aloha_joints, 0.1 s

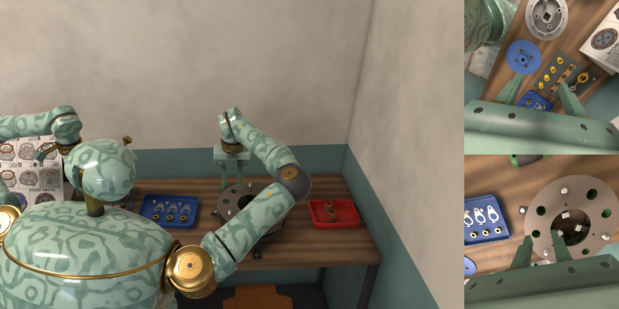R joints 135 39 -104 92 -107 115 -2, 559 -210 164, 0 -1 -100, 26 -96 1, 35. L joints 139 53 -81 131 -98 127 -12, 359 200 205, 0 0 -100, 77 64 0, 66. Torso joints 169. Base. Camera -513 -494 991, 81 22 -55, 27 -96 2
[2.419, 0.930, -1.418, 2.290, -1.711, 2.215, -0.207, 0.60, 2.364, 0.677, -1.810, 1.608, -1.865, 2.014, -0.038, 0.32, 0.169, 0.000, 0.000, 0.000]

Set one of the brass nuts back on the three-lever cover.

[2.419, 0.932, -1.418, 2.291, -1.711, 2.215, -0.207, 0.60, 2.312, 0.577, -1.739, 1.678, -1.853, 1.978, 0.178, 0.32, 0.169, 0.000, 0.000, 0.000]
